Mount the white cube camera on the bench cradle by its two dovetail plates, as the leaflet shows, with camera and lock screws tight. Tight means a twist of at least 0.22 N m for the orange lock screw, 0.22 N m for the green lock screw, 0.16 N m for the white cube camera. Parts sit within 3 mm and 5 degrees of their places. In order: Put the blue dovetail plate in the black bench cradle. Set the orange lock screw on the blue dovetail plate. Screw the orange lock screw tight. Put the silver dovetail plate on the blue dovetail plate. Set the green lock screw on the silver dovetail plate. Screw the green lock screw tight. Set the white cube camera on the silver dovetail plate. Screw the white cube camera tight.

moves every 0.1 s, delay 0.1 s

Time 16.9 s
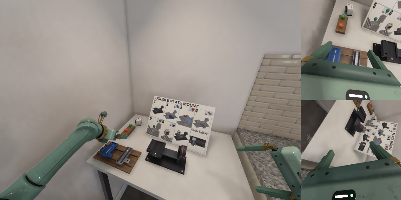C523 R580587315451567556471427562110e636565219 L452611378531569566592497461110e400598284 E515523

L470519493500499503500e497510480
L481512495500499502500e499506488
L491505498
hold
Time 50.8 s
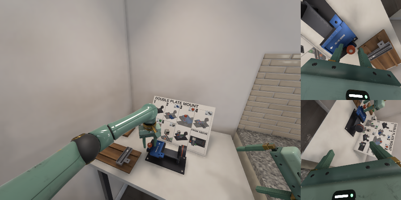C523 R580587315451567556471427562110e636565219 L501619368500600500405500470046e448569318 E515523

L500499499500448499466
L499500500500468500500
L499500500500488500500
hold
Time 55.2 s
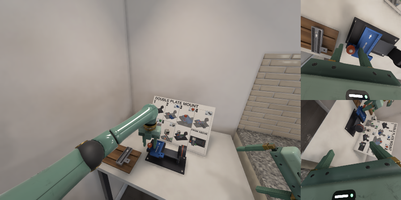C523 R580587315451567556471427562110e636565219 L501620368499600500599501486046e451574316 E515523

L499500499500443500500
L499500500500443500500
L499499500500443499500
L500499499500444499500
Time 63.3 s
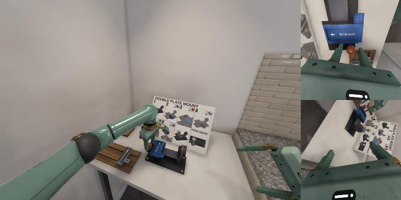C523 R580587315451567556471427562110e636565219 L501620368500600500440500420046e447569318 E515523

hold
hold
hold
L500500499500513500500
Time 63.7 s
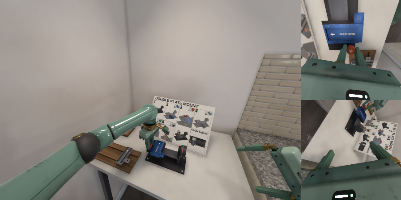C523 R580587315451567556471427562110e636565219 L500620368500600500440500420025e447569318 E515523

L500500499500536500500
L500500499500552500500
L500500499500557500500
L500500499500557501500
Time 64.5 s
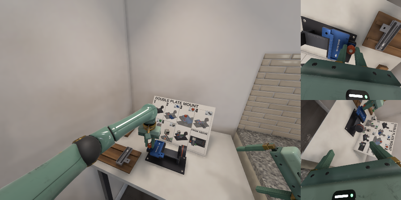C523 R580587315451567556471427562110e636565219 L501620368501600499408501540025e449571317 E515523

L499500499501557501500
L499500499501557501500
L499500499501557501500
L500500499501556501500
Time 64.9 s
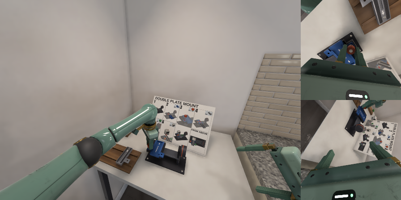C523 R580587315451567556471427562110e636565219 L500620368501600499472501596025e449572317 E515523

L500500499501557501500
L500501499501558501500
L499501499501557501500
L499501499501556501500
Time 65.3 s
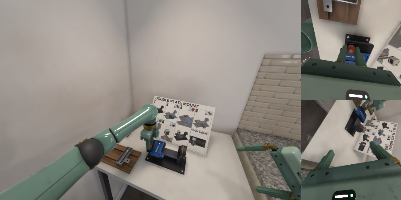C523 R580587315451567556471427562110e636565219 L501620368500600499555501583025e451573316 E515523

L499501499500557501500
L500501499500557500500
L500501499500557501500
L500500499500558501500
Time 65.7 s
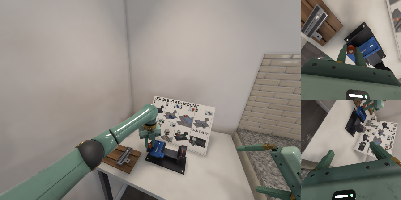C523 R580587315451567556471427562110e636565219 L501620368500600500599500513025e451574316 E515523

L500500499500556501500
L500500499500557501500
L500500500500558500500
L500500500500545500500
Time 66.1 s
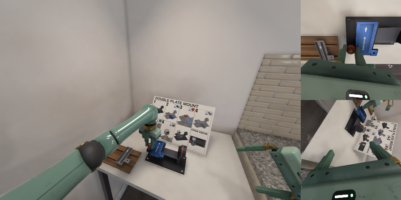C523 R580587315451567556471427562110e636565219 L500620368499600500574500433025e451575316 E515523

L500500499501523500500
hold
L500500499500502500500
hold
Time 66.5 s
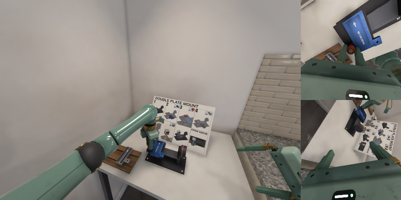C523 R580587315451567556471427562110e636565219 L500620368500600501542500409024e451576315 E515523

hold
L500500500500500500519
hold
hold
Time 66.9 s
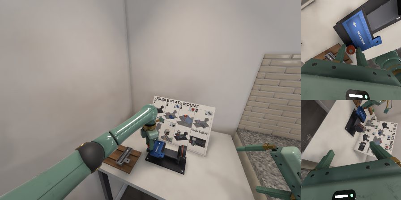C523 R580587315451567556471427562110e636565219 L500620368500600500542500409043e451576315 E515523

L500497500
L500488499501500500500
L498479498
L488481494
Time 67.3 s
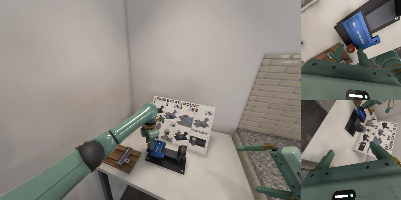C523 R580587315451567556471427562110e636565219 L501617368500600501541501409043e451575316 E515523

L476489489
L462497483
L451500480499500500523
L446502481
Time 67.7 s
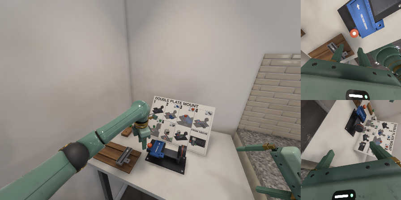C523 R580587315451567556471427562110e636565219 L488613362500600502541502409043e438576315 E515523

L444505483500498500500
L444508488504494498500
L446511495509489495500
L456513502514483491500
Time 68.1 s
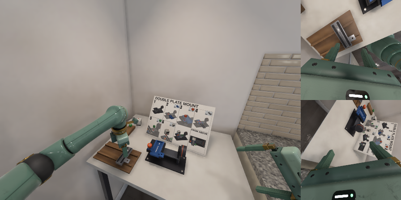C523 R580587315451567556471427562110e636565219 L464615356503600507547505412066e414580308 E515523

L469514507518479488500
L485511507520478486500
L498507503520478483500e482524461
L507503493520478480500
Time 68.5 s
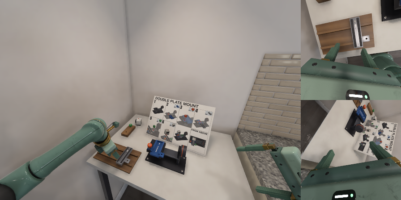C523 R580587315451567556471427562110e636565219 L453621359515592537574514434066e397589291 E515523

L512501484519480479500
L510503484515485482500
L507507488510490486500
L504506493506494492500
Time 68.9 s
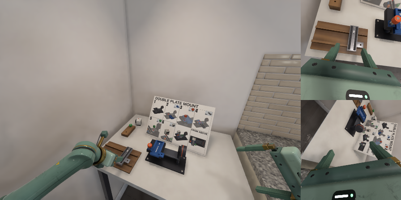C523 R580587315451567556471427562110e636565219 L457622353525574563591503459066e392599273 E515523

L502502497502498497500
hold
hold
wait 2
L501511502e506506497
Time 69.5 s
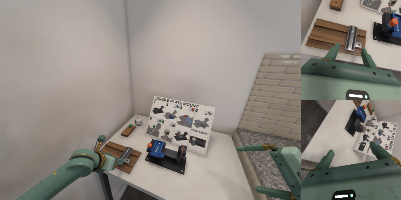C523 R580587315451567556471427562110e636565219 L458623352526571566593500463066e392601268 E515523

L503521505e509510496
L504524506e509509497
L503521506e507507498
L502518505e507506499
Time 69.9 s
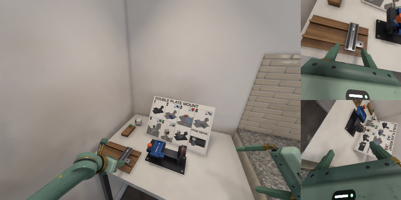C523 R580587315451567556471427562110e636565219 L459631354526571566593500463066e395604267 E515523

L501514504e505505499
L501508502e503502500
L501504501500500500460e502501500
L500501500500500500460e501500500
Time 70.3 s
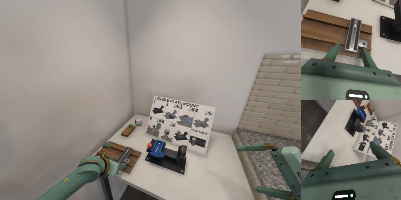C523 R580587315451567556471427562110e636565219 L459637356526571566593500463066e397606266 E515523

L500499499500500500463
hold
L500497500
L501489499
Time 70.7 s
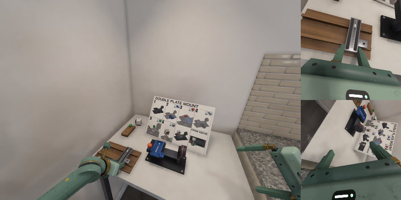C523 R580587315451567556471427562110e636565219 L460637356526571566593500463038e397606266 E515523

L503480497
L512475489
L522474480e510506503
L530472470500501500500e517512501
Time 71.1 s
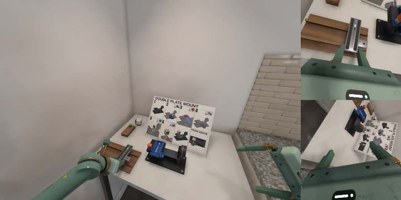C523 R580587315451567556471427562110e636565219 L462630354526571565593500463038e397605268 E515523

L535473463e523515501
L541478462e533519502
L545483465e544522502
L545490474e547519502
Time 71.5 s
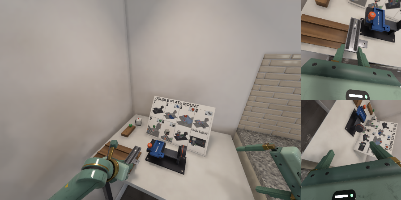C523 R580587315451567556471427562110e636565219 L477619339526571565593500462038e408612269 E515523

L542498482e542514501
L531506492e527508501
L519511499500501499500e511503501
L509508501
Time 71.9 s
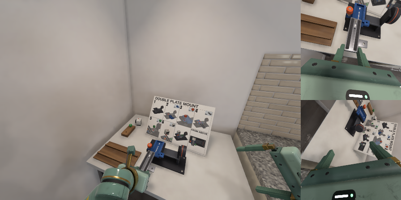C523 R580587315451567556471427562110e636565219 L494618332526571565593501462038e425618270 E515523

hold
hold
hold
L500502501
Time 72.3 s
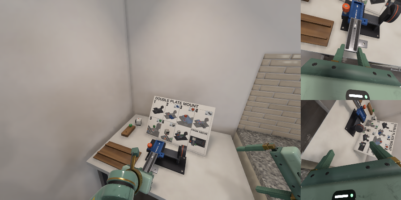C523 R580587315451567556471427562110e636565219 L496620332527571565592500461038e426618270 E515523

L501504502501499500500
L501504502
L501503502
L501502503
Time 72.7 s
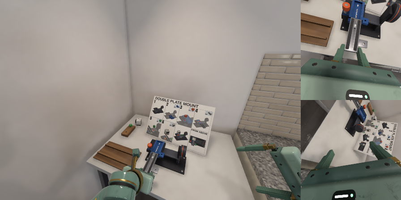C523 R580587315451567556471427562110e636565219 L497622333527571566593500462038e425618270 E515523

L502500505
L502499506
L503499508
L504499511
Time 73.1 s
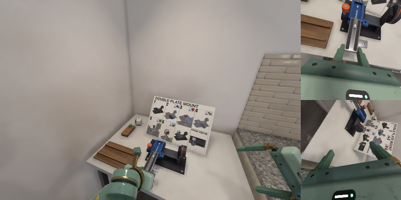C523 R580587315451567556471427562110e636565219 L498622335527571566593500462038e426618271 E515523

L506499513
L507498517
L508498520
L509499523
